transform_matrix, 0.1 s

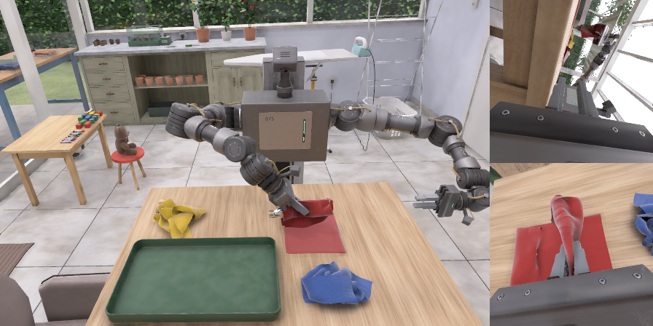R 571 39 107, -7 68 -73, 100 9 -1, 9. L 426 451 32, 6 -100 0, 8 0 100, 22. Base. Camera 1459 -66 756, -88 -7 -48, -6 100 -4
right matrix: -0.058 0.996 -0.066 0.571 0.724 0.087 0.684 0.039 0.687 -0.008 -0.726 0.107; gripper: 0.009
left matrix: 0.995 0.083 0.059 0.426 0.059 0.004 -0.998 0.451 -0.083 0.997 -0.001 0.032; gripper: 0.022
base: 0.000 0.000 0.000

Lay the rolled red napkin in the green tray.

right matrix: -0.054 0.997 -0.055 0.590 0.729 0.077 0.680 0.007 0.682 -0.003 -0.731 0.106; gripper: 0.008
left matrix: 0.995 0.083 0.059 0.426 0.059 0.005 -0.998 0.452 -0.083 0.997 0.000 0.032
